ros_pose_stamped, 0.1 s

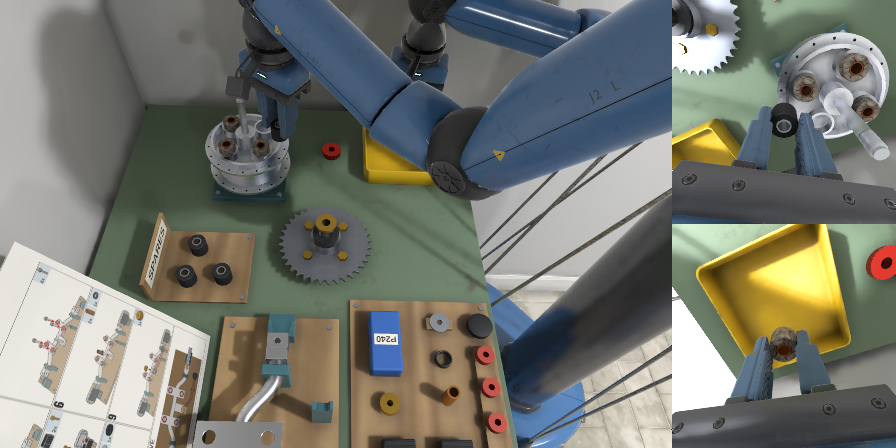R 342 -150 90, 0 0 -100, 99 14 0, 27. L 523 19 153, 0 1 -100, 95 -30 0, 27. Base. Camera 273 512 676, 16 -54 -83, -94 -33 4
right_pose: {position: {x: 0.3425, y: -0.1499, z: 0.0902}, orientation: {x: 0.655, y: 0.756, z: 0.002, w: 0.000}}
right_gripper: {position: 0.0270}
left_pose: {position: {x: 0.5234, y: 0.0193, z: 0.1527}, orientation: {x: -0.805, y: -0.593, z: -0.001, w: 0.003}}
left_gripper: {position: 0.0272}
base: {forward: 0.0000, left: 0.0000, turn_left: 0.000}

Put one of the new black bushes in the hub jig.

right_pose: {position: {x: 0.3271, y: -0.1597, z: 0.0789}, orientation: {x: 0.642, y: 0.767, z: -0.003, w: 0.001}}
right_gripper: {position: 0.0173}
left_pose: {position: {x: 0.5509, y: -0.0078, z: 0.1525}, orientation: {x: -0.804, y: -0.595, z: 0.001, w: 0.000}}
left_gripper: {position: 0.0168}
base: {forward: -0.0001, left: 0.0000, turn_left: 0.000}
